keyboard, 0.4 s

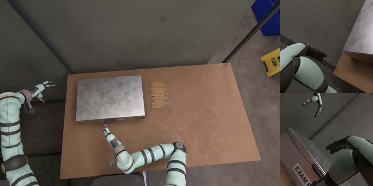R -171 914 100, -33 77 54, -41 -64 65, 81, tips 13 -10 103, 18 89 104, 3 89 105. L -491 817 301, 6 99 13, -42 14 -90, 81, tips 12 11 103, 18 -88 105, 3 -90 106. Base. Camera 1891, 0 94 35, 100 0 0

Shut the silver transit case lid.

R> a4 r12 s12 k3 q3 l2
